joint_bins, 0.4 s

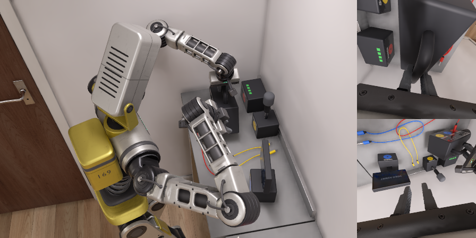R joints 126 56 -79 136 -79 91 -84, 337 -159 1206, 56 12 -82, 16 96 25, 24. L joints 106 22 -105 87 -89 94 -48, 499 130 1041, 13 30 -94, -93 36 -2, 18. Torso joints 440. Base. Camera -77 -821 2186, 23 60 -77, 89 -44 -8

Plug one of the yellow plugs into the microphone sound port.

128 130 129 130 129 128 128 57 129 125 129 128 129 130 131 97 129 128 128 128
